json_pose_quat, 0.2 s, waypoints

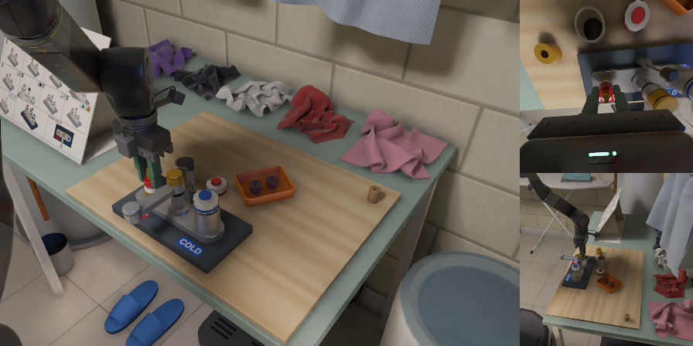R 478 315 88, 0 -1 -100, 6 -100 1, 26. Base. Camera 119 -284 619, 59 52 -61, 66 -75 1
{"arm": {"position": [0.478, 0.315, 0.088], "rotation": [0.003, 1.000, 0.031, 0.001], "gripper": 0.026}, "base": [0.000, 0.000, 0.000]}

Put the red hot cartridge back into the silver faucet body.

{"arm": {"position": [0.478, 0.316, 0.084], "gripper": 0.018}}
